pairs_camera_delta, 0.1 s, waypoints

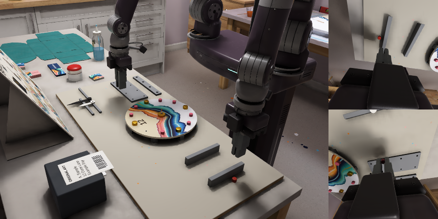R -164 -95 1111, -4 85 52, -55 -45 70, 11. L 190 104 745, -3 86 51, -57 -43 70, 3. Base. Camera 562, 3 -86 -51

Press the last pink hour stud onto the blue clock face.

R: position x=+38 y=+38 z=-82 rotation rx=-0.7 ry=-0.4 rz=-0.7 grip=-4 | L: position x=+0 y=+0 z=+0 rotation rx=+0.3 ry=+0.2 rz=-0.3 grip=+4 | base forward=+1 left=+1 turn_left=+0.0
